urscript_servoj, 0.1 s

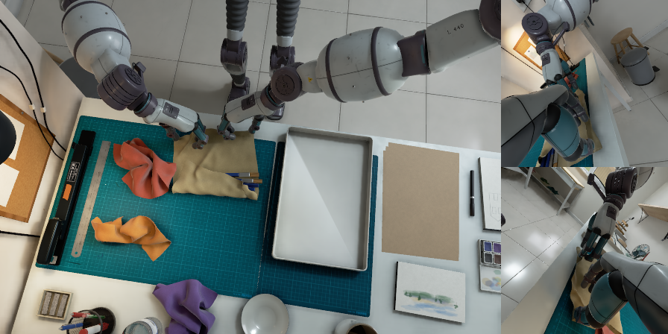R joints 32 42 -34 107 71 -63 -59, 562 -151 39, 18 3 -98, 5 100 4, 42, tips 22 27 154, 30 89 155, 5 89 154. L joints 100 36 -131 116 14 -24 53, 515 4 39, 18 0 -98, -27 96 -5, 39, tips 21 -29 153, 30 -88 155, 6 -88 154. Torso joints 529. Base. Camera 924 78 1038, -29 -3 -96, -14 99 1
servoj([0.5571, 0.7389, -0.6005, 1.8657, 1.2317, -1.1042, -1.0343]) # right
rq_move(165) # right
set_thumb([0.022, 0.027, 0.154]) # right
set_index([0.030, 0.089, 0.155]) # right
set_middle([0.005, 0.089, 0.154]) # right
servoj([1.7437, 0.6257, -2.2777, 2.0193, 0.2440, -0.4264, 0.9248]) # left
rq_move(172) # left
set_thumb([0.021, -0.029, 0.153]) # left
set_index([0.030, -0.088, 0.155]) # left
set_middle([0.006, -0.088, 0.154]) # left
set_torso([0.529])
set_base([0.000, 0.000, 0.0000])

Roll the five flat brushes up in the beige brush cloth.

servoj([0.5645, 0.7374, -0.6041, 1.8581, 1.2423, -1.1149, -1.0412]) # right
rq_move(164) # right
set_thumb([0.021, 0.027, 0.154]) # right
set_index([0.030, 0.090, 0.155]) # right
set_middle([0.005, 0.090, 0.154]) # right
servoj([1.7614, 0.6118, -2.2948, 2.0116, 0.2661, -0.4114, 0.9206]) # left
rq_move(168) # left
set_thumb([0.021, -0.027, 0.153]) # left
set_middle([0.006, -0.089, 0.154]) # left
